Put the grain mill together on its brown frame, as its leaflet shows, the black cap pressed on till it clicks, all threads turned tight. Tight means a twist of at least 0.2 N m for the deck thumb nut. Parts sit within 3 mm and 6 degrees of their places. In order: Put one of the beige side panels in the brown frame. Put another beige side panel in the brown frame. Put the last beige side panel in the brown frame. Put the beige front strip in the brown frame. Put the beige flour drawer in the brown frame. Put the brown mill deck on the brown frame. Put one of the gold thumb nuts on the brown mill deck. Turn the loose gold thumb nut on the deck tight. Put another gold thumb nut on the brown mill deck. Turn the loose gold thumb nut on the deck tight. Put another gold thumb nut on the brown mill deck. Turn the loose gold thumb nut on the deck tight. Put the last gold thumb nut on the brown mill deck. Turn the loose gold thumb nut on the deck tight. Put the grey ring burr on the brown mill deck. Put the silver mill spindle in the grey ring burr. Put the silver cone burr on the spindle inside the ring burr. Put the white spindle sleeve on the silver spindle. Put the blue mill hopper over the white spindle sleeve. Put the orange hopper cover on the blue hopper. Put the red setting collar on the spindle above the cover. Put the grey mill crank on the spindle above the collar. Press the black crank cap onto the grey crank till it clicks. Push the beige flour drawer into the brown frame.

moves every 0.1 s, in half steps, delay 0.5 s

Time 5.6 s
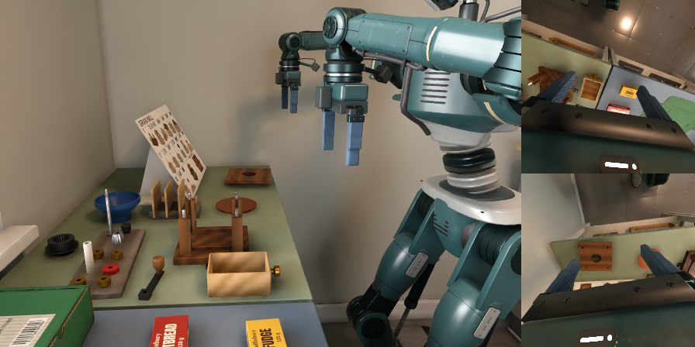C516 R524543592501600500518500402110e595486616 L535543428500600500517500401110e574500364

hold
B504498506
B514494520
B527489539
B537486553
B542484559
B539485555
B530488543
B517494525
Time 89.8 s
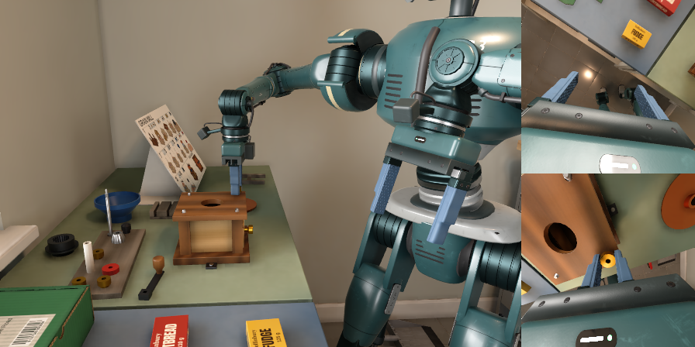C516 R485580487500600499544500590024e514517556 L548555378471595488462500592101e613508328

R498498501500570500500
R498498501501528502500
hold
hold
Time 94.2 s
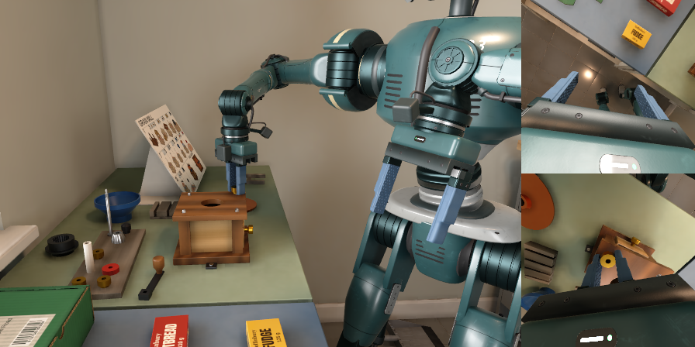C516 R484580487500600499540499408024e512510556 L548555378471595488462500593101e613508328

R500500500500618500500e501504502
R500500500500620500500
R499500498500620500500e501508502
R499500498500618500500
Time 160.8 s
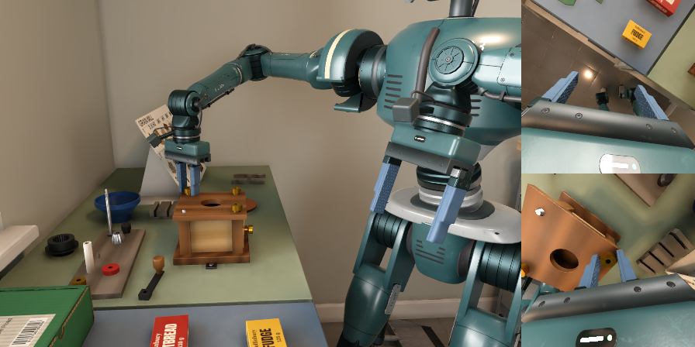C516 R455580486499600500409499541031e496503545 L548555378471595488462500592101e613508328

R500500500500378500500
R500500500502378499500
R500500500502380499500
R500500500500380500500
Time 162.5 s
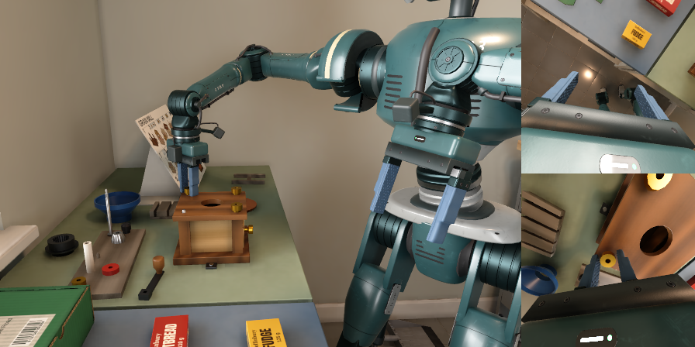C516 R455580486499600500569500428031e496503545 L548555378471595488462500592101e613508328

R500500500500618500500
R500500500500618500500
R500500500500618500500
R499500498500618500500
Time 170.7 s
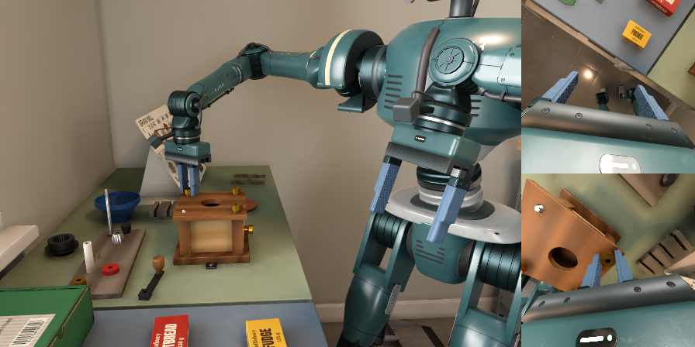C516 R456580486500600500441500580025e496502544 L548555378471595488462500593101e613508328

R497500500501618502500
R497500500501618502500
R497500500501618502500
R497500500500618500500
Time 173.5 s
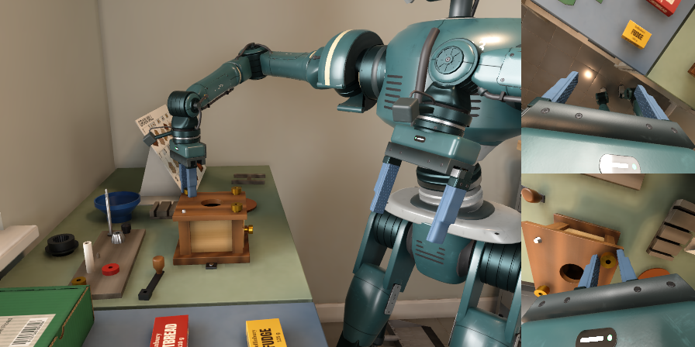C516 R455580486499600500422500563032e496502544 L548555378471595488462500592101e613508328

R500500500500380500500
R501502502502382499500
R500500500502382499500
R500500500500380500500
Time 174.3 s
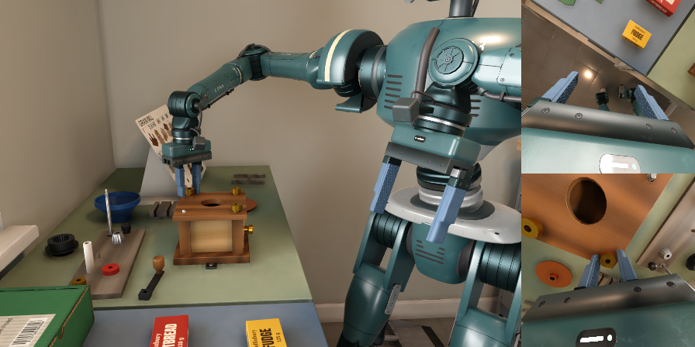C516 R455580486499600500442500418032e496503545 L548555378471595488462500593101e613508328

hold
hold
R500500500500516500483
R500500500500536500500
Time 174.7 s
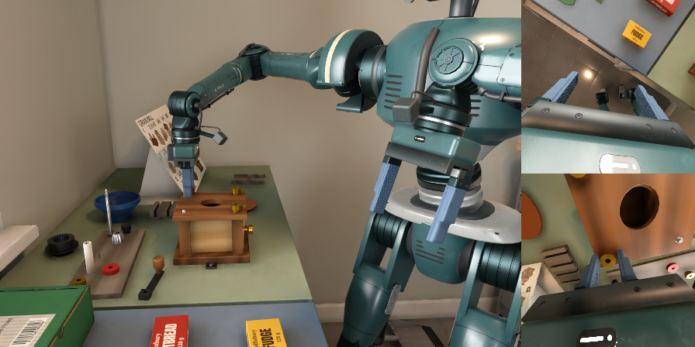C516 R455580486499600500522500403032e496503545 L548555378471595488462500592101e613508328

R500500500500566500500
R500500500500592500500
R500500500500608500500
R499500498500612500500
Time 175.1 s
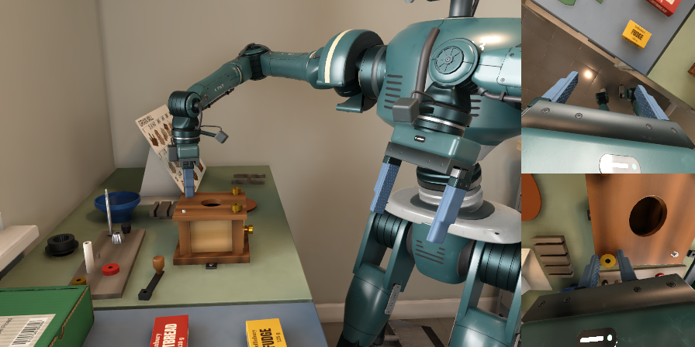C516 R455580486499600500521500402025e496502545 L548555378471595488462500592101e613508328

R499500498500610500500
R499500498498610501500
R500500497498610501500
R500500497498612501500
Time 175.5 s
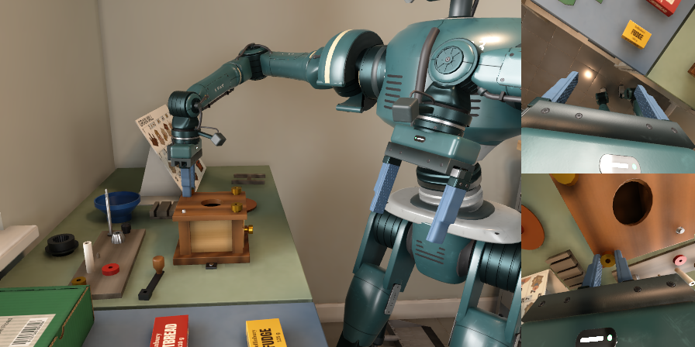C516 R455580486499600500461500408024e496502545 L548555378471595488462500592101e613508328

R500500497498612501500
R498500497498610501500
R498500497500610503500
R498500497500610503500
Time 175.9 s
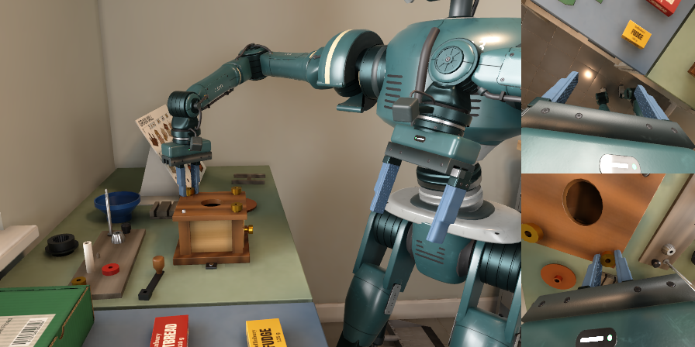C516 R455580486500600500410500455023e496502544 L548555378471595488462500593101e613508328

R498500497500610503500
R498500497500612503500
R496500498500612503500
R496500498500606503500
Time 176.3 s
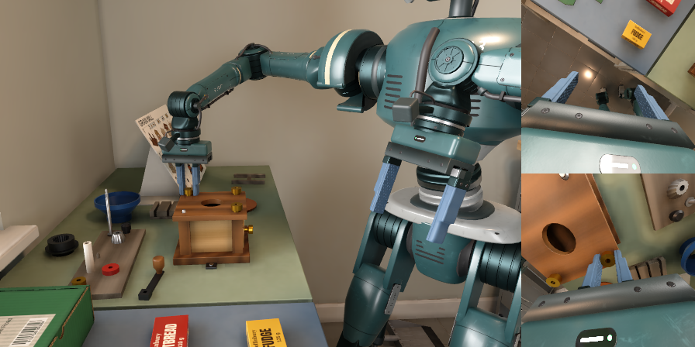C516 R455580486500600500406500534023e496502544 L548555378471595488462500593101e613508328

R496500498500580503500
R496500498500554503500
R496500498501544502500
R500500500500496500500
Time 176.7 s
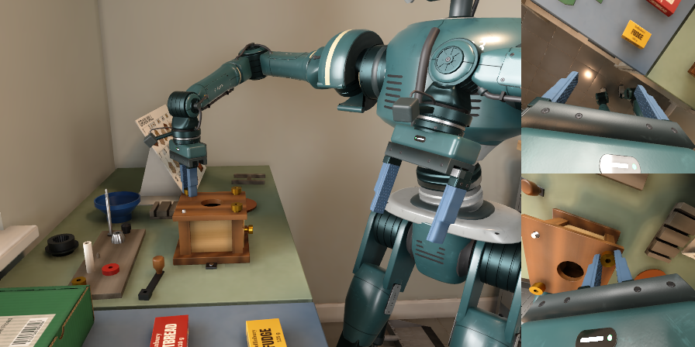C516 R456580486500600500460500592023e496502544 L548555378471595488462500593101e613508328

hold
hold
hold
hold
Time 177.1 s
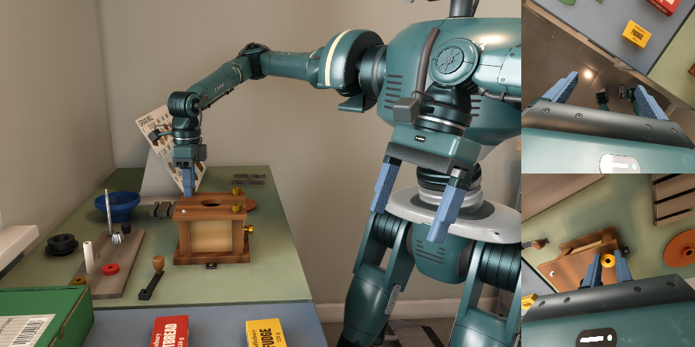C516 R455580486500600500512500599023e496502544 L548555378471595488462500592101e613508328

R500500500500498500515
hold
hold
hold
hold
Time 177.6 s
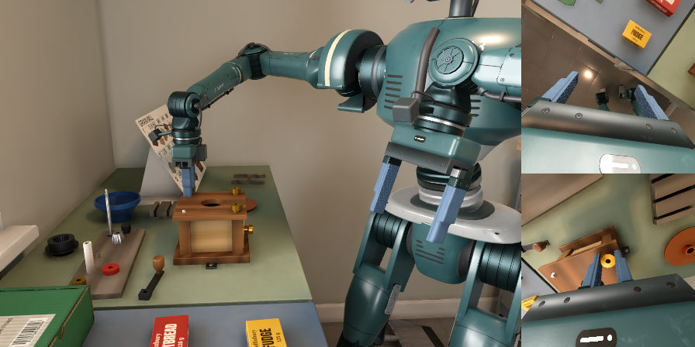C516 R455580486500600500507500600023e496502544 L548555378471595488462500592101e613508328

R500486500
R499466498
R486444481500496503500
R469428458501492504500
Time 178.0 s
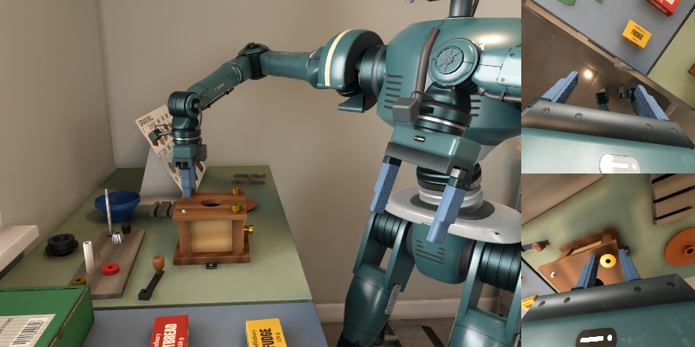C516 R455580486500600500507500600038e496502544 L548555378471595488462500592101e613508328

R452430431500488507500
R440440415499486508500
R433450406500484510500
R429456401500482510500
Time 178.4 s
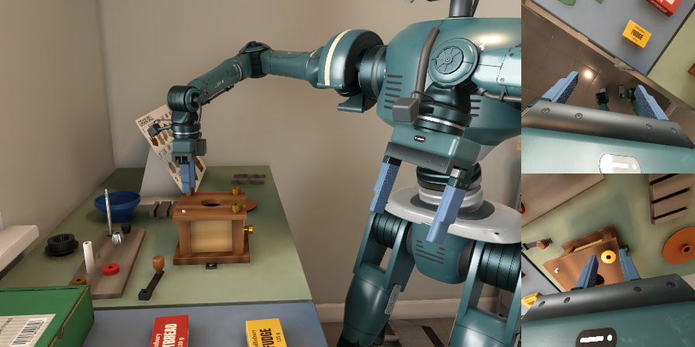C516 R454574484499600500505500600038e496502544 L548555378471595488462500592101e613508328

R429472398498482511500
R430492395498482511500
R428514396500482513500
R428530396498480514500
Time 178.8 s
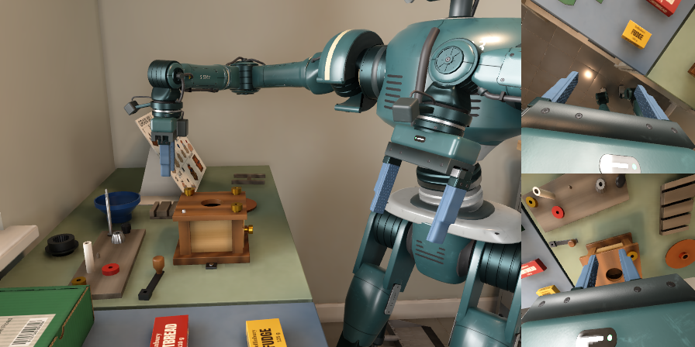C516 R440559465493600499494501600038e485517531 L548555378471595488462500592101e613508328

R433550403497482512500
R439568411496484511500
R450590430497488510500
R463608450498490507500
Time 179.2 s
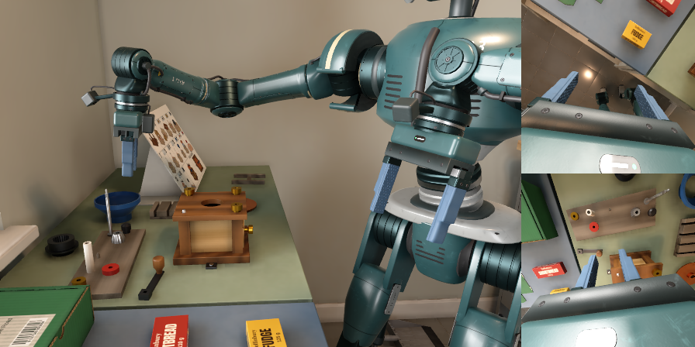C516 R427558446487599497482501598038e476525506 L548555378471595488462500592101e613508328

R476616471499494506500
R487612485
R494590495
R497562500
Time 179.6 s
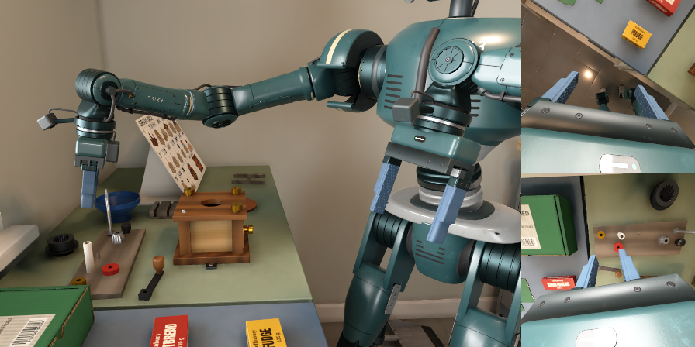C516 R415571428481598493471501596038e474528487 L548555378471595488462500592101e613508328

R498532501
hold
hold
hold
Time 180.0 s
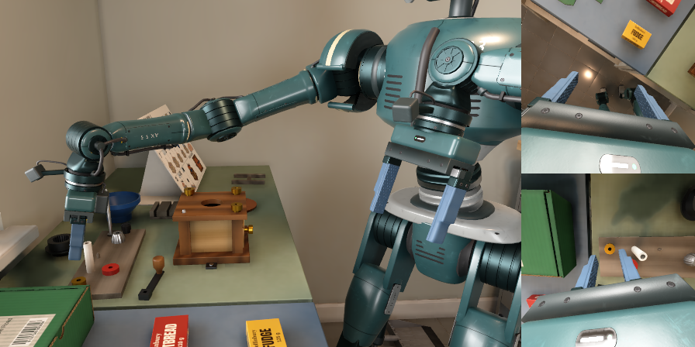C516 R411593423479598493468500595038e477535478 L548555378471595488462500593101e613508328

R498522501
R498542501498498501500
R500546500
R500534500
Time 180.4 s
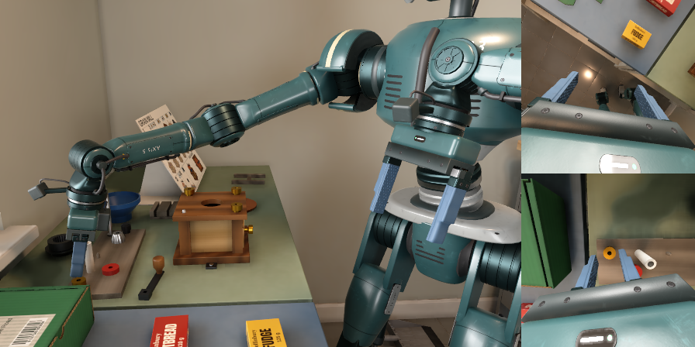C516 R411597423479597492468501595038e478536478 L548555378471595488462500592101e613508328

R500520500
hold
hold
hold
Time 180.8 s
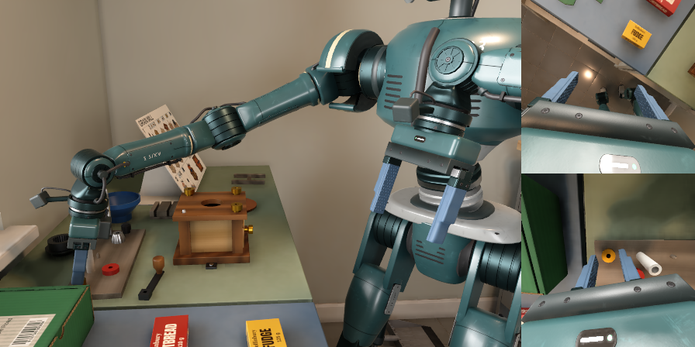C516 R411604424478597492468501595038e479538476 L548555378471595488462500592101e613508328

R500500500500502500477
hold
R500500500500500500500
hold
hold
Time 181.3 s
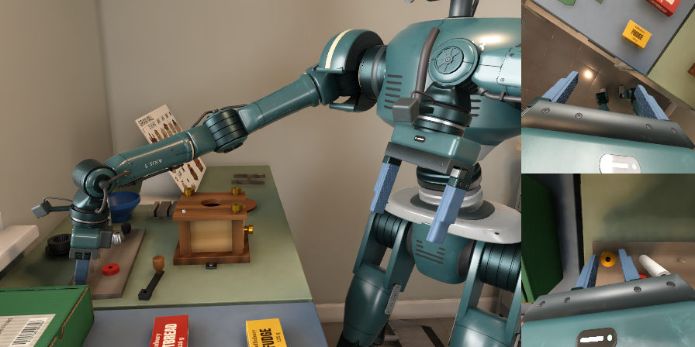C516 R411606424478597492468501595038e479539475 L548555378471595488462500592101e613508328

hold
R500492500
R500478500
R510456500500490500500
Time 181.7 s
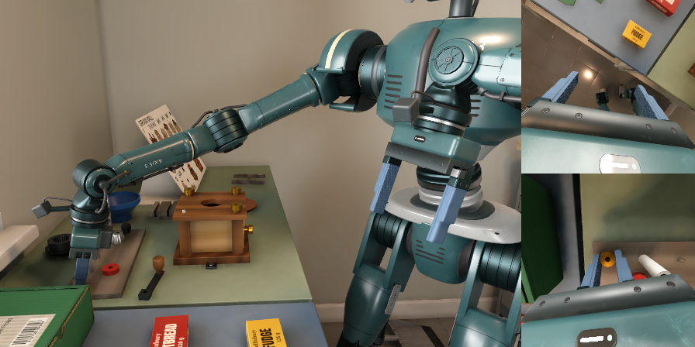C516 R411606424478597492468501595025e479539475 L548555378471595488462500592101e613508328

R528432501500474500500
R554418505500454500500
R575414507500434500500
R590420508502420499500
R594424510502414499500
R591432515500412497500
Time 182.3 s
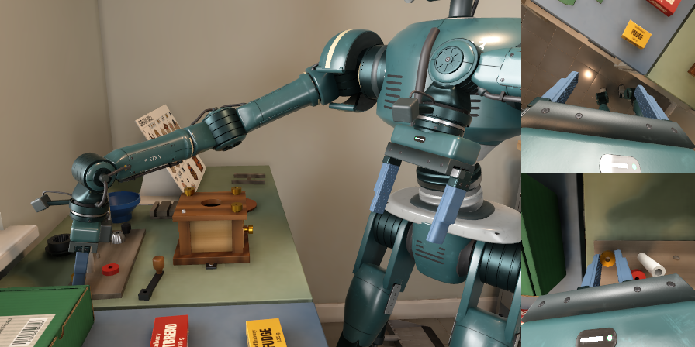C516 R414597423479597490460501592025e478537482 L548555378471595488462500593101e613508328

R585442524500412497500
R574458540502414499500
R561476559500414500500
R547492574499412498500
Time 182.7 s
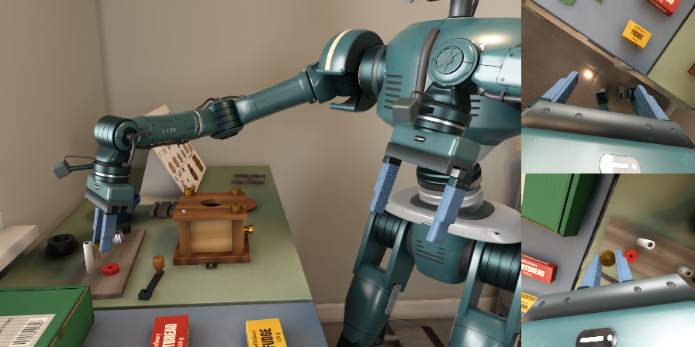C516 R429582425484597482424500564025e477533499 L548555378471595488462500593101e613508328

R539502583500412497500
R533506585502416499500
R529506580500422500500
R524506567499438498500
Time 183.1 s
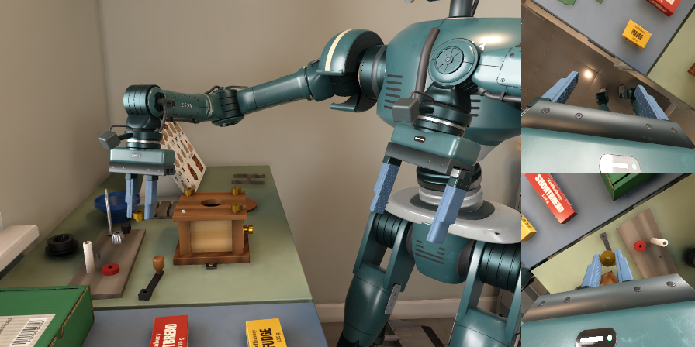C516 R446571431497597477400499507025e478528513 L548555378471595488462500592101e613508328

R517504547500456497500
R510502527502474499500
R504502512500488500500
hold
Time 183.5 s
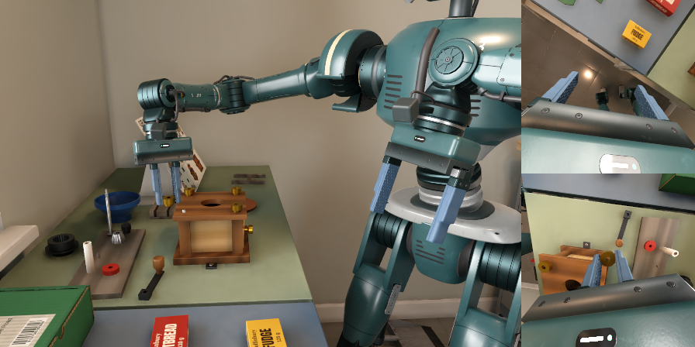C516 R454571448511597480415499447025e483522527 L548555378471595488462500593101e613508328

hold
hold
hold
R499518498501500502500
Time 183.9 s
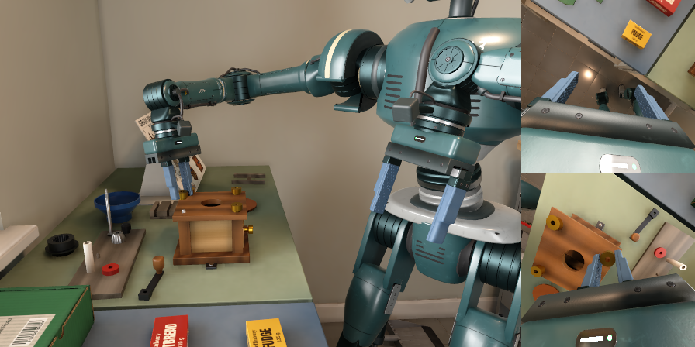C516 R457572457517597484434500425025e485519531 L548555378471595488462500592101e613508328

R499536498
R500538497
R500524500500506500500
R500510500500524500500
R500502500500544500500
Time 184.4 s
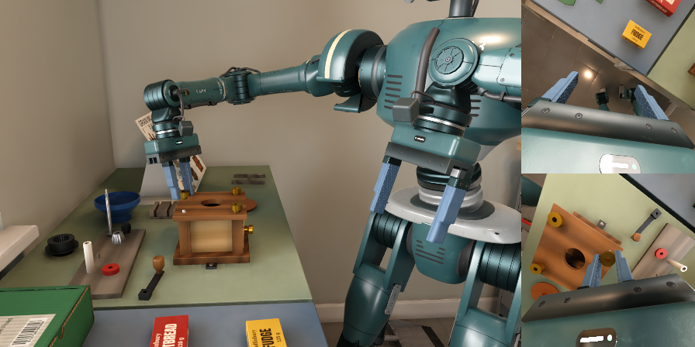C516 R457572457517597484434499425025e485519530 L548555378471595488462500592101e613508328

R500502500501566502500
R498502501501582502500
R498502501500590500500
R498502501498592501500
